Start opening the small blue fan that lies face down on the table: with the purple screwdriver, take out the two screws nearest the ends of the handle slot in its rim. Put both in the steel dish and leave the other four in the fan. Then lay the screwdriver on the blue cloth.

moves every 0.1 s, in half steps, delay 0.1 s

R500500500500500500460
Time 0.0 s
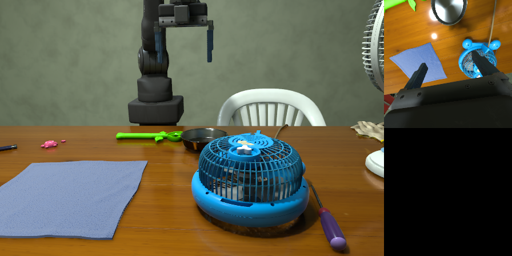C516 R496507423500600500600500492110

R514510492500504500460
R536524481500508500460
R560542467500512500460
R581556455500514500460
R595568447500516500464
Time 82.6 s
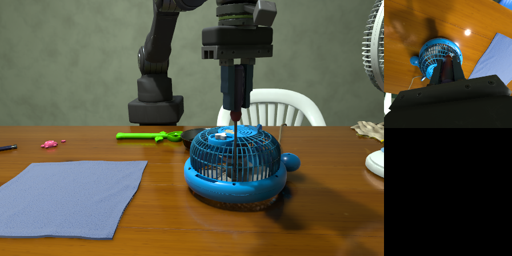C516 R519524366500600500412500453023

R500530500
R500522500
R499514498
R500510500
R500508500
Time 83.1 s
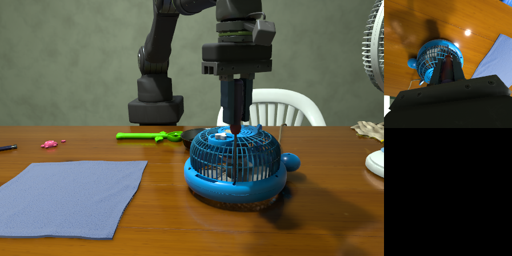C516 R519531365500600500412500453023

R500508500
hold
hold
hold
hold
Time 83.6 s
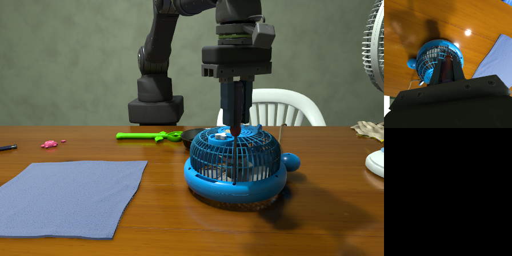C516 R519531365500600500412500453023

R497508500
R496510501500494500500
R496510501500462500500
R496508501501426502500
R498508501501400502500
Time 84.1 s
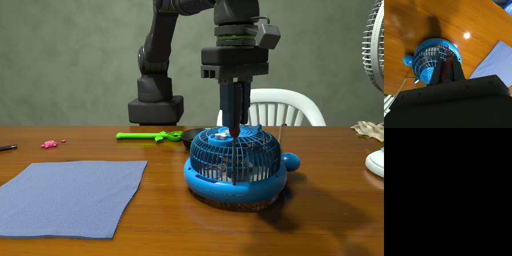C516 R519531365501600500422501438023

R498508501500386503500
R498508501500378503500
R498506501501378502500
R498508501501378502500
R498508501500380503500
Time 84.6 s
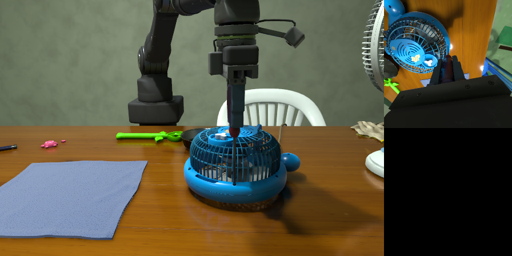C516 R519531366501600500525500403023

R498508504501380502500
R497506502501378502500
R497508502501380502500
R497508502501382502500
R497508502501380502500
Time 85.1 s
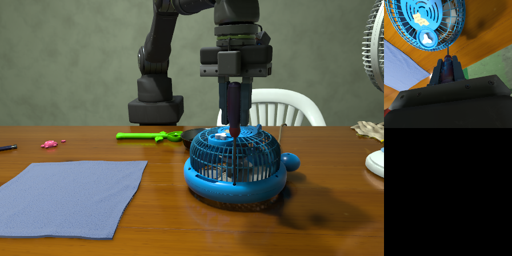C516 R519531366501600500597499477023

R497508502501378502500
R497508502501380502500
R497508502500380503500
R497508502500376503500
R496508501502380503500
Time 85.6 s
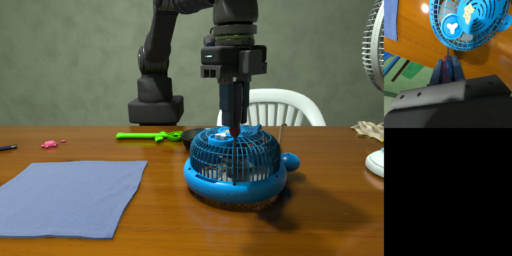C516 R518531366501600499565500576023

R497508500502378503500
R496508501501382504500
R497508502500382503500
R496508501501378502500
R497508500501376504500
